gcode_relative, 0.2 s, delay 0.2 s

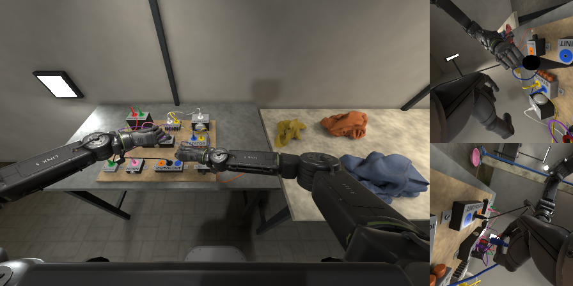R 518 146 112, 80 45 -39, -43 89 16, 1, tips 14 29 90, 16 47 91, 5 38 52, -9 35 47, -18 35 43. L 535 219 198, 87 -24 -43, 21 97 -12, 31, tips 12 -9 91, 13 -70 92, 6 -36 62, -8 -34 55, -18 -33 50. Base. Head 0 50. Camera 137 1 621, 64 0 -77, 0 -100 0

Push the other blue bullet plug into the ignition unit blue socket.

T1 G91 G1 X0.5 Y0.8 Z-0.4 A0.0 B0.0 C0.0 S0.0
T2 G91 G1 X0.6 Y0.9 Z-0.5 A0.0 B0.0 C0.0 S31.7
